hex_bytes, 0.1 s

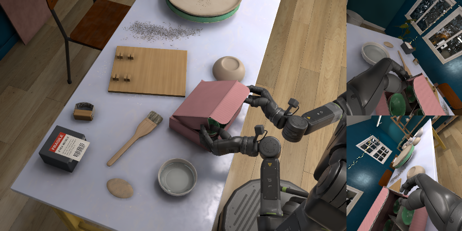R 284 994 755, -96 10 26, 27 12 95, 14, tips 15 33 125, 24 62 125, 6 62 125, -10 40 66, -21 39 60. L 144 994 610, -56 18 80, 79 -15 59, 0, tips 15 -38 124, 24 -52 126, 6 -54 125, -10 -43 56, -22 -42 50. Base. Camera 1114, 3 83 55, 100 -4 0

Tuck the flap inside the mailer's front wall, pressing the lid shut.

800800800800800800D9B8008008008008008008008008008008008008008008007FE7FD805800800800FF7800800800800800800800800800800800800800800800800800800
